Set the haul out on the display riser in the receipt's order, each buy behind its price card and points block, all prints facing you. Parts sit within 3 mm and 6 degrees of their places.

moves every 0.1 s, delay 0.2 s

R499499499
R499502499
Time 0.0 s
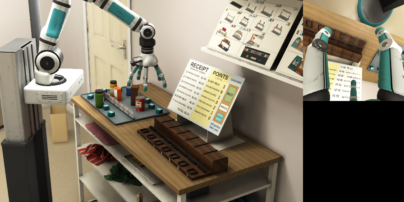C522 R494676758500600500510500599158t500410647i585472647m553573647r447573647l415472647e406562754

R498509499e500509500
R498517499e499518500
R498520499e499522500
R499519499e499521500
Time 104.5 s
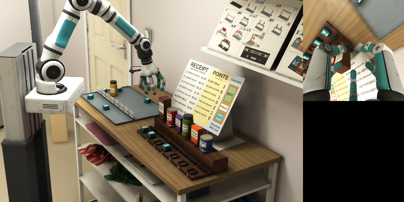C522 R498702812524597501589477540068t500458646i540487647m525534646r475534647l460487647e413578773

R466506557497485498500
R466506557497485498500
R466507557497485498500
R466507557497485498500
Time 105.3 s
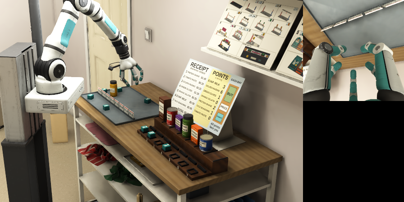C522 R468709864530595503560479577068t500458646i540487647m525534646r475534647l460487647e406585797

R467507557497485498500
R467507555497485497500
R468508553497486497500
R472507548497488498500
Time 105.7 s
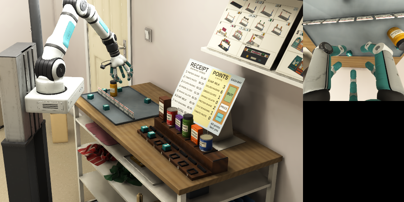C522 R454712889532595505540482590068t500458646i540487647m525534646r475534647l460487647e401595811

R476506541498489498500
R480505533498491499500
R484504527498493499500
R489505519499495499500
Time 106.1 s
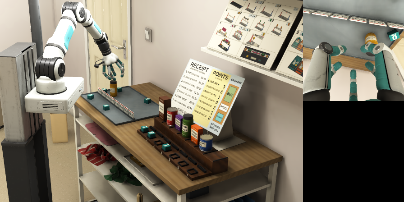C522 R442716910535594506522486596068t500458646i540487647m525534646r475534647l460487647e397605822

R493505512500497499500
R496503505
R499500500501499500500
R500499498
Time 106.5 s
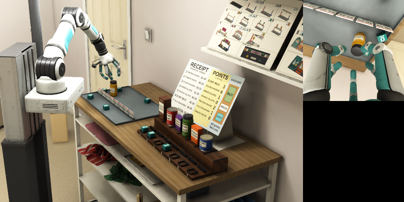C522 R437718918536593506516488598068t500458646i540487647m525534646r475534647l460487647e395611826

hold
hold
hold
R501499499
R501499498
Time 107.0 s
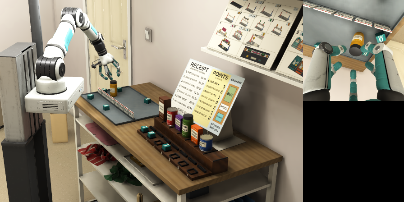C522 R437718918535593507515487598068t500458646i540487647m525534646r475534647l460487647e395610826

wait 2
R500499499
hold
R500504499t500503500i497501500m498498500r503497500l504501500
R500511499t500504500i495502500m497497500r504496500l506502500
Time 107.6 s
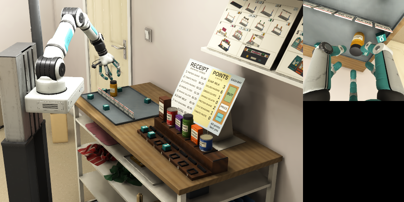C522 R438718918535593507515487598068t500458646i540487647m525534646r475534647l460487647e395610826

R499518499t500504501
R499522499t500504501i495502500m497497501r503496500l506502500
R500523498t500505500i495502500m498497501r503495500l506502500
R500518498t500506500i495502500m497496500l506502500
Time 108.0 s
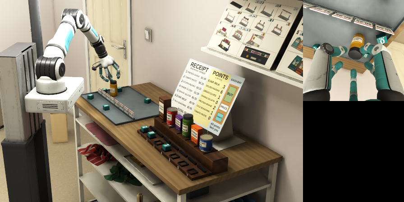C522 R437724918535593507515487598060t500462647i536488647m523531646r478531647l465489647e396614828

R500512498t500506500i495502500m497495500r503495500l506502500
Rt500506500i495502500m497495500r503496500l506502500
Rt500506500i495501500m497496500r503495500l506502500
Rt500506500i499500500m496495500r501500500l501500500
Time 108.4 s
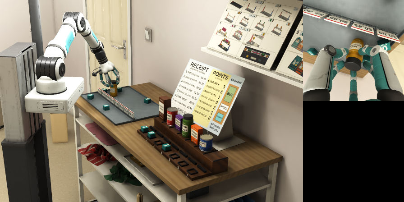C522 R438732918535593507515487598048t500469647i531490647m520527647r481526647l471491647e396617829

Rt500501499i500500499m498498499r500500499
Rt500508496i488504495m493491495r508489494l513504494
Rt500515493i478507490m488483490r514480489l524508488
Rt500519491i474508487m485479487r517477486l528509485
R500499499500500500500t500520490i473509486m484478486r517476485l529510484
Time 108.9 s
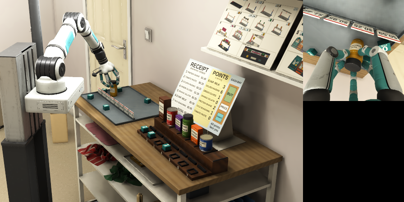C522 R438732918535593507515487598043t500472647i529491646m517524647r482525647l473491647e396617829

Rl528509484
R500499499
R500499499500500500500
hold
R500494498
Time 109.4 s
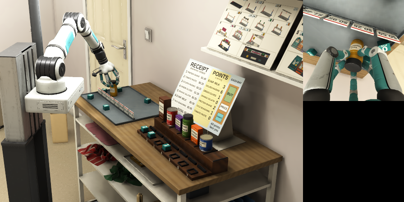C522 R437732918535593507515487598041t500473646i528491646m517523646r483524646l474491647e396617829

R501486496
R504478491
R509471483500501500500
R514467473500502500500
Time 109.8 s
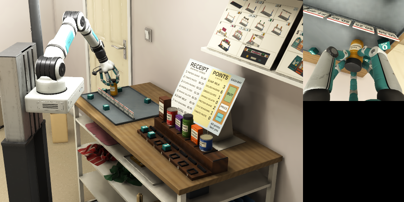C522 R438727916535593507515487598041t500473646i528491646m517523646r483524646l474491647e396613827

R520466464500503500500
R524467456500503500500
R527470450500503500500i473508485m484478485r515477486l527509484
R529472447499503501500
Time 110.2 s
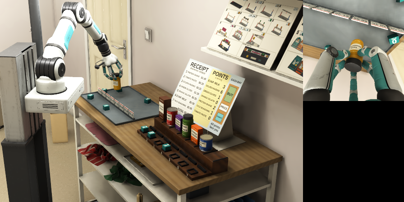C522 R447713901535593506519487597041t500473646i528491646m517523646r483524646l474491647e399598815

R529475446499504501500
R530477446499504500500
R530479445499503500500
R530480444500504500500
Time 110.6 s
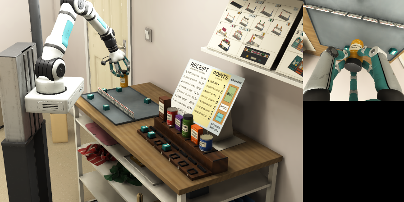C522 R460702878535594504524487596041t500473646i528491646m517523646r483524646l474491647e401585799

R530482444500504500500
R531483444499504500500
R531484444499504500500
R531485443499504500500
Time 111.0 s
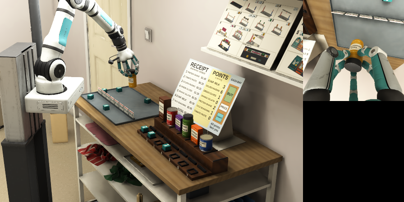C522 R474694853534594502529487595041t500473646i528491646m517523646r483524646l474491647e402578784

R530486443499503500500
R530487443499503499500
R531487443500504499500
R531488443500504500500
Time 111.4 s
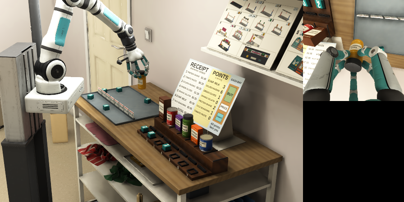C522 R488688829534594500533487593041t500473646i528491646m517523646r483524646l474491647e402574772

R530490443499504500500
R531491443499504499500
R531491442499504499500
R531492442499504500500
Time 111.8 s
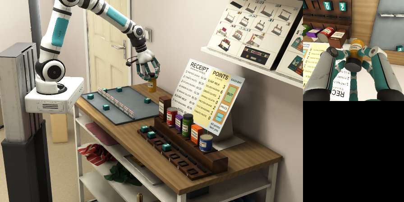C522 R502684804534594498539487591041t500473646i528491646m517523646r483524646l474491647e403573765

R531493443500504500500
R531494443500504499500
R530495442499504499500
R530496442499504499500
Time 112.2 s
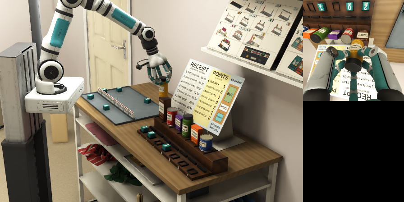C522 R517682778534594497544487589041t500473646i528491646m517523646r483524646l474491647e408574759

R531497442499503499500
R531499442500503500500
R531500442500504500500
R530501442499504499500
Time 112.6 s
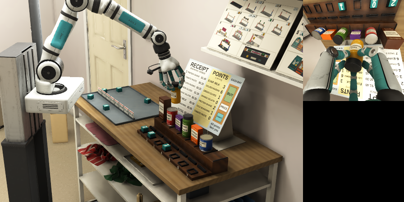C522 R531681753534594495548487587041t500473646i528491646m517523646r483524646l474491647e418578754

R530503443499504499500r514477487
R530506443500504499500
R530508443500504499500
R530511443499504499500
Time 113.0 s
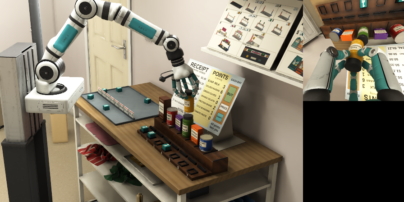C522 R546683728533594493553487584041t500473646i528491646m517523646r483523646l474491647e431586745

R530515444499503499500
R528520447499503499500
R526524451500504498500
R522528458500503498500
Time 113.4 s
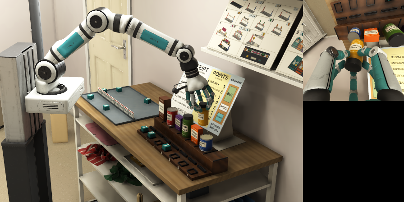C522 R559690703533594491558488581040t500473646i528491646m517523646r483523646l474491647e444600735

R518531467499502499500
R512531478
R507529487499501499500
R503524494
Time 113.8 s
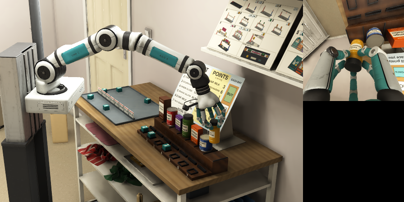C522 R568704688533594490560488579040t500473646i528491646m517523646r483523646l474491647e454617727

R501518498500501499500
R500510499
R499504500
hold
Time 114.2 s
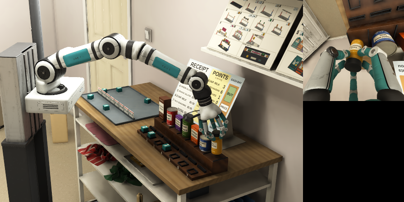C522 R569713686534593489561487578040t500473646i528491646m517523646r483523646l474491647e456623725

hold
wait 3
R498498501
hold
hold
